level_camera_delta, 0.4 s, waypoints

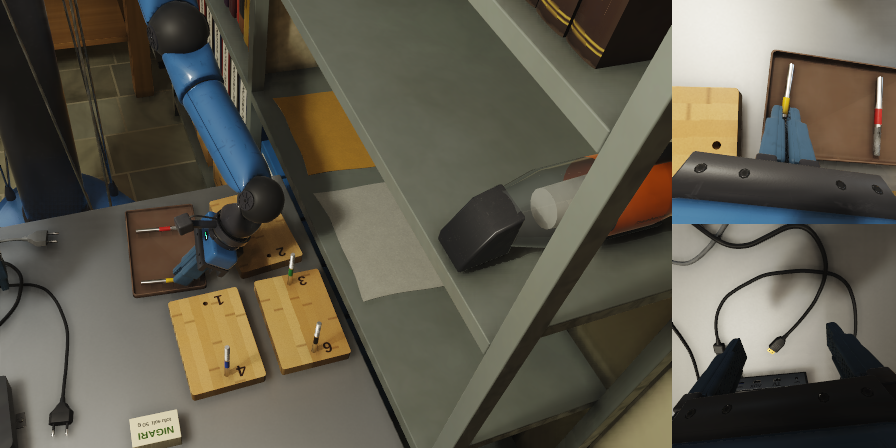R -450 936 615, 0 100 0, 91 0 42, 94. L -142 1013 726, -56 82 -11, -20 0 98, 7. Camera 1035, 9 76 65, 99 -12 0

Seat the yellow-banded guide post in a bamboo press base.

R500500500 L502476502499505482493
